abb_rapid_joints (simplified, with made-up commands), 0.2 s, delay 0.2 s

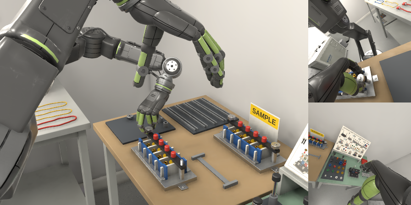R joints 134 50 -83 102 -84 101 -128, 424 -219 1335, 0 0 -100, 100 0 0, 96, tips 15 -12 123, 21 106 124, 4 106 125, -13 107 122, -28 104 102. L joints 88 57 -105 77 124 -94 -125, 414 342 931, 0 -1 -100, 78 62 0, 20, tips 15 -30 124, 23 -64 125, 6 -65 125, -10 -43 56, -22 -42 51. Torso joints 461. Base. Camera 345 -737 1542, 7 90 -43, 99 -10 -3
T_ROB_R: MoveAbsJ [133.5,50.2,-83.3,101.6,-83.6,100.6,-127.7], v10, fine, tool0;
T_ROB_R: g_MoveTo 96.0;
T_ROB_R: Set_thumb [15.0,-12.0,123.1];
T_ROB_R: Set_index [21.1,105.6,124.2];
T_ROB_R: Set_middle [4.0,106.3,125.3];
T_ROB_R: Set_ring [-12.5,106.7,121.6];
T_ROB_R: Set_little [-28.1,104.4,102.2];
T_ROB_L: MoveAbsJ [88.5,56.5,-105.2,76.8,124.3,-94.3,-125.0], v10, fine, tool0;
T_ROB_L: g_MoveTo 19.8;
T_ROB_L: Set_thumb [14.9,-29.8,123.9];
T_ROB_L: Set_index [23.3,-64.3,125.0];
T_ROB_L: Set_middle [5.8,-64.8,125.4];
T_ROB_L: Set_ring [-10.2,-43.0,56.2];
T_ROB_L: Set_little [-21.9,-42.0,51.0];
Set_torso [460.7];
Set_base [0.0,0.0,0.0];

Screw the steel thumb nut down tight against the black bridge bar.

T_ROB_R: Set_thumb [14.9,-12.0,123.1];
T_ROB_L: MoveAbsJ [88.4,56.7,-104.9,76.8,124.9,-93.7,-123.3], v20, fine, tool0;
T_ROB_L: g_MoveTo 25.3;
T_ROB_L: Set_thumb [15.0,-26.1,124.1];
T_ROB_L: Set_index [22.8,-68.6,125.2];
T_ROB_L: Set_middle [6.0,-68.2,125.6];
T_ROB_L: Set_ring [-10.6,-42.5,55.9];
T_ROB_L: Set_little [-21.3,-41.5,51.3];
